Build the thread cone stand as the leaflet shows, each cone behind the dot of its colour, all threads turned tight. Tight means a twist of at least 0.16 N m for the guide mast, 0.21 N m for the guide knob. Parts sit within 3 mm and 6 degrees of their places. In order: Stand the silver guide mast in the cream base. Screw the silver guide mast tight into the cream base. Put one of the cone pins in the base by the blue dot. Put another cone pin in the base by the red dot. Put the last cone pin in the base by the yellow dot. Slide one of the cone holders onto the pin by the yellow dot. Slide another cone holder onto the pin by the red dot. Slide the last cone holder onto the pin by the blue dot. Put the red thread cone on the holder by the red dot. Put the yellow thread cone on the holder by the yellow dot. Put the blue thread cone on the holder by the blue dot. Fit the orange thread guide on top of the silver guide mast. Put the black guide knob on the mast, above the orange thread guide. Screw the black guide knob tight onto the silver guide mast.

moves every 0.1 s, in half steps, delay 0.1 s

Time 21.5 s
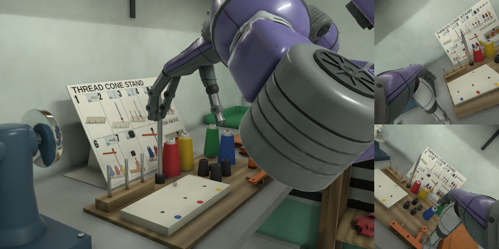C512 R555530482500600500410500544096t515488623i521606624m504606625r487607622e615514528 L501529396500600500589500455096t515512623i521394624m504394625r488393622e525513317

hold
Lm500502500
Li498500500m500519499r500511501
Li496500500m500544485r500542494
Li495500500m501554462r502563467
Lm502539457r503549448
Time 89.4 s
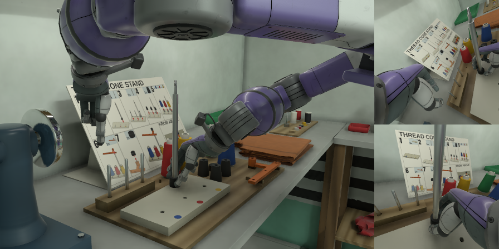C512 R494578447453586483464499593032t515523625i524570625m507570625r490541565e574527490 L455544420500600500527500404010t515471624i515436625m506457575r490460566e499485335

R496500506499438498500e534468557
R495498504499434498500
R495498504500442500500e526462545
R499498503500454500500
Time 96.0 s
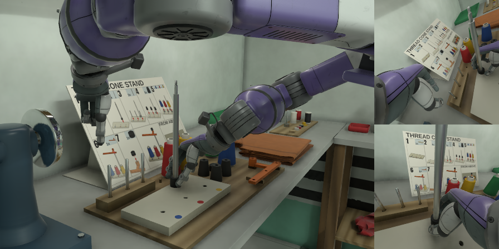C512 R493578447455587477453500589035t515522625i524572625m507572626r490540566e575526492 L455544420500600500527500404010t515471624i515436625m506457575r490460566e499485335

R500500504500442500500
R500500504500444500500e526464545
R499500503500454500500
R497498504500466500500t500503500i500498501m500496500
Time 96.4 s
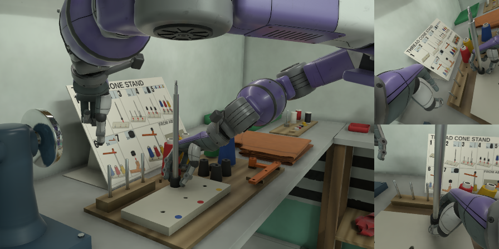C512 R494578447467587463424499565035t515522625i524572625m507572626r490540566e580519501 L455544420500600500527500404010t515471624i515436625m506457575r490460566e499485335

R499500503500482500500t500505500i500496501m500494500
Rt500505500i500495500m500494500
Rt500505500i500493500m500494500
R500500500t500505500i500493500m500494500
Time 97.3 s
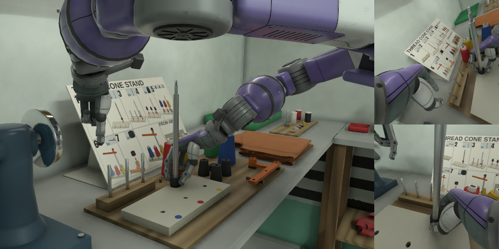C512 R494578447470587460419499559020t515529625i524563626m506564626r490540565e581518502 L455544420500600500527500404010t515471624i515436625m506457575r490460566e499485335

Ri497484494r500500497
R500500500500510500500m499484493r500500497
R502500499500522500500r500500497
R504500498500538500500r500500497
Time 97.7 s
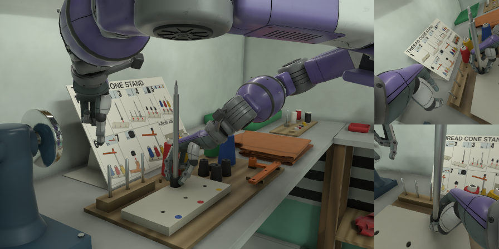C512 R494578447468587461422499562019t515529624i523562625m506564626r490540561e581520501 L455544420500600500527500404010t515471624i515436625m506457575r490460566e499485335

R504500498500550500500e476528465
R505500497500558500500t506529488m499482492r500501498
R504502498500558500500
R504502498500548500500e474524455
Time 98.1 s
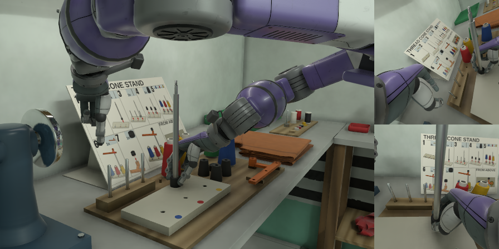C512 R494577447457587474447500585018t510531624i524563626m505564626r490541558e576526493 L455544420500600500527500404010t515471624i515436625m506457575r490460566e499485335

R502502499500534500500t511528489r500501499
R503502501500520500500
Rt514527490r500501499
R501502502
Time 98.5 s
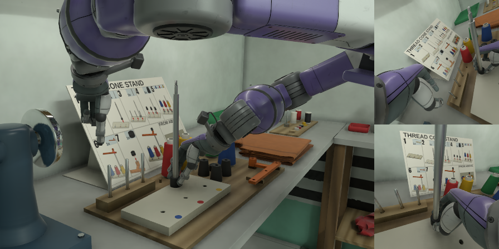C512 R494577447453587483465500594017t508532623i524563626m505564626r490542557e573528488 L455544420500600500527500404010t515471624i515436625m506457575r490460566e499485335

Rt515527490i497483494r500501499
hold
hold
Rt515528489i496483493
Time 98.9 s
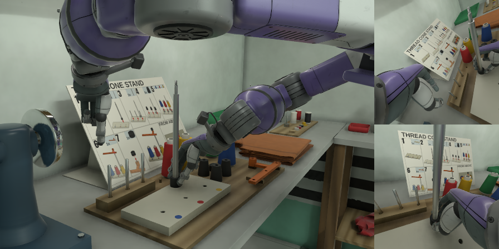C512 R494577447453587483466500594017t511531623i525563626m505562626r490543556e573528488 L455544420500600500527500404010t515471624i515436625m506457575r490460566e499485335

hold
hold
hold
hold
Rt515529489i496482493m500485493
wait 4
Rt516529488i497481493
hold
hold
Rt509515496i498490497m500492497
Rt499500500i499500500m500499500
Rt500499500i500501500m500501500
Rt501499500i500501500m500502500
R496502497t501499500i500502500m500503500
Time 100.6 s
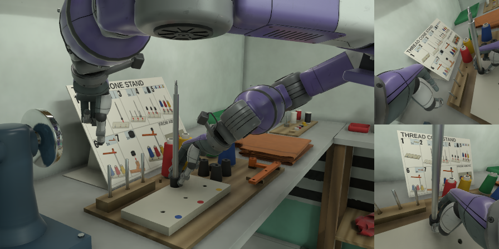C512 R494578447453587483466500594021t510528624i524565626m505563626r490543556e573528488 L455544420500600500527500404010t515471624i515436625m506457575r490460566e499485335

Rt501498500i500503500m500503500
Rt503493500i500507500m500508500r500499504
Rt504493500i500505499m501507499r500499505
Rt503497500m501504499r500499505
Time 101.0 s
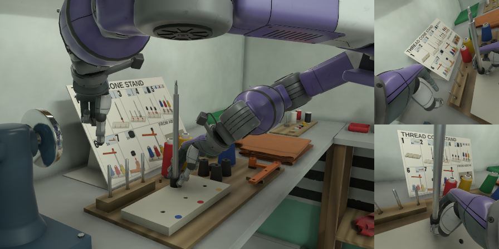C512 R494578447453587483466500594034t513522624i524571626m505571625r490542559e573528488 L455544420500600500527500404010t515471624i515436625m506457575r490460566e499485335

Rm501501500r500499505
Rr500499505
Rr500499504
hold
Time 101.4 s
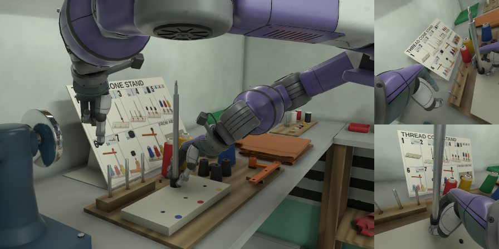C512 R494578447453587483466500594035t515522624i524571625m506572625r490541565e573528488 L455544420500600500527500404010t515471624i515436625m506457575r490460566e499485335

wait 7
R500490500
R504476500
R513462505
R525458510e508480525
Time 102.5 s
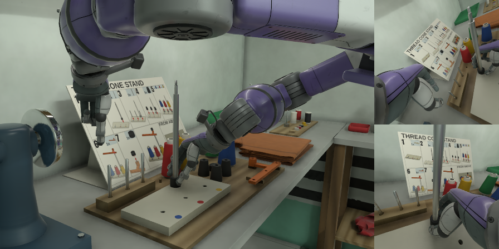C512 R495575447453587483466500594035t515522624i524571625m506572625r490540566e573527489 L455544420500600500527500404010t515471624i515436625m506457575r490460566e499485335

R538464515e516480532
R544472517
R537480513
R524488508
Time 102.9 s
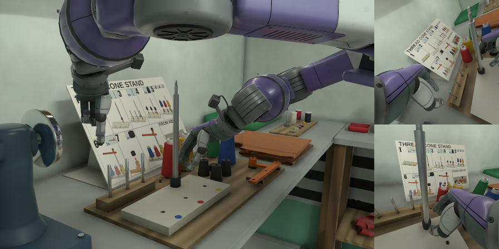C512 R502568450453586483466500594035t515522624i524571625m506572625r490540566e577524496 L455544420500600500527500404010t515471624i515436625m506457575r490460566e499485335

R512494505
hold
R500500500
hold
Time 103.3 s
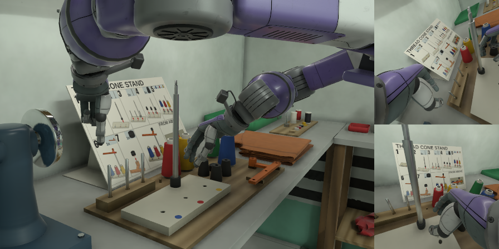C512 R504566451453587483466500594035t515522624i524571625m506572625r490540566e578524497 L455544420500600500527500404010t515471624i515436625m506457575r490460566e499485335

L501502502
L501514506
L504530513
L507552523
L510564531
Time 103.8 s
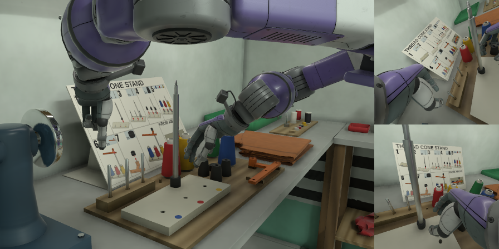C512 R504566451453587483466500594035t515522624i524571625m506572625r490540566e578524496 L456550423500600500527500404010t515471624i515436625m506457575r490460566e498487337

L509556527
L505538520
L502518508
hold
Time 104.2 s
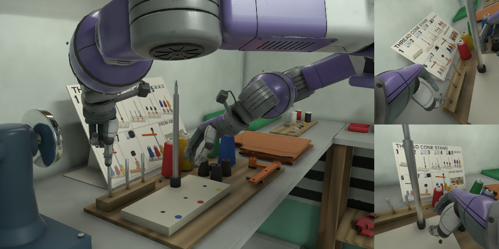C512 R504566451453587483466500594035t515522624i524571625m506572625r490540566e578524496 L457559427500600500527500404010t515471624i515436625m506457575r490460566e496490341

L500500500
hold
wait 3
L500504500500502500500
L500510500
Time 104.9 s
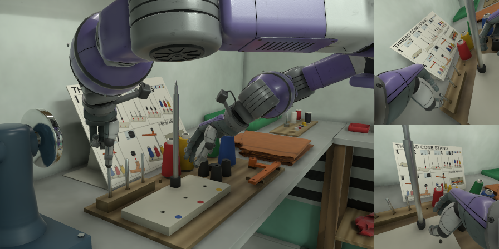C512 R504566451453587483466500594035t515522624i524571625m506572625r490540566e578524496 L457559427500600500526500404010t515471624i515436625m506457575r490460566e496490341

L500520500
L498530501
L500538500e499510507
L500538500e499510507
